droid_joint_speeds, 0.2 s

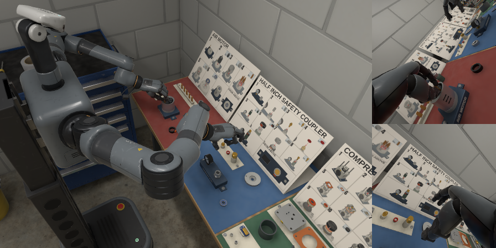R joints 82 94 -91 126 -146 58 -88, 555 -286 998, 33 -8 -94, 90 -26 34, 78, tips 17 -1 123, 28 94 125, 6 94 125, -13 40 67. L joints 21 83 -40 128 -157 24 -138, 500 158 919, 47 -9 -88, -68 60 -42, 0, tips 18 -43 122, 25 -62 123, 6 -44 75, -13 -40 67. Torso joints 672. Base. Camera 28 -845 1861, 36 60 -71, 86 -52 0

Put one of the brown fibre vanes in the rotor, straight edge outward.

[0.00, 0.00, 0.00, 0.00, 0.00, 0.00, 0.00, 0.19, 0.000, 0.000, 0.000, 0.000, 0.000, 0.000, 0.000, 0.000, 0.000, 0.000, 0.000, 0.000, 0.00, 0.00, 0.00, 0.00, 0.00, 0.00, 0.00, 0.95, -0.005, 0.067, 0.008, 0.000, -0.013, 0.014, 0.000, 0.000, 0.000, 0.000, 0.000, 0.000, 0.000, 0.000, 0.000, 0.00]
